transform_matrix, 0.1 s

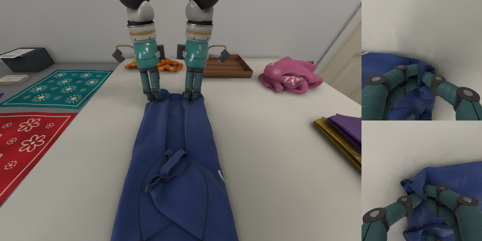R 526 -28 821, -5 7 -100, -100 -1 5, 0, tips 0 -8 142, 12 9 144, -12 9 145. L 527 75 821, -2 -6 -100, 100 0 -2, 1, tips 0 8 143, 12 -10 145, -12 -10 145. Base. Head 0 45. Camera 189 0 1046, 71 0 -71, 0 -100 0
right matrix: 0.009 -0.999 -0.046 0.526 -0.997 -0.012 0.073 -0.028 -0.073 0.046 -0.996 0.821; gripper: 0.000; thumb: 0.000 -0.008 0.142; index: 0.012 0.009 0.144; middle: -0.012 0.009 0.145
left matrix: 0.003 1.000 -0.023 0.527 0.998 -0.004 -0.061 0.075 -0.061 -0.023 -0.998 0.821; gripper: 0.001; thumb: 0.000 0.008 0.143; index: 0.012 -0.010 0.145; middle: -0.012 -0.010 0.145
base: 0.000 0.000 0.000
head: 0.001 0.787

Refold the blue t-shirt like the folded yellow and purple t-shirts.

right matrix: 0.008 -0.999 -0.046 0.523 -0.997 -0.012 0.073 -0.028 -0.073 0.046 -0.996 0.833; thumb: 0.000 0.001 0.138; index: 0.012 0.002 0.141; middle: -0.012 0.001 0.142
left matrix: 0.002 1.000 -0.022 0.526 0.998 -0.003 -0.061 0.075 -0.061 -0.022 -0.998 0.833; gripper: 0.000; thumb: 0.000 -0.003 0.138; index: 0.012 -0.001 0.142; middle: -0.012 -0.001 0.142
